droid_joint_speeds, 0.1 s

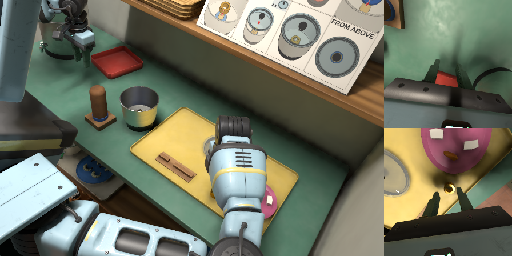R joints 123 68 -83 109 89 -94 -103, 495 -375 792, 1 -1 -100, -59 -81 0, 42. L joints 135 49 -90 101 -83 96 -127, 539 257 847, 0 0 -100, 0 100 0, 40. Torso joints 249. Base. Camera 9 -576 1505, 59 38 -71, 63 -77 12

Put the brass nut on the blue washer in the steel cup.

[-0.18, 0.02, -0.04, -0.06, -0.05, 0.21, -0.08, 0.62, 0.00, 0.00, 0.00, 0.00, 0.00, 0.00, 0.00, 0.64, 0.000, 0.000, 0.000, 0.00]
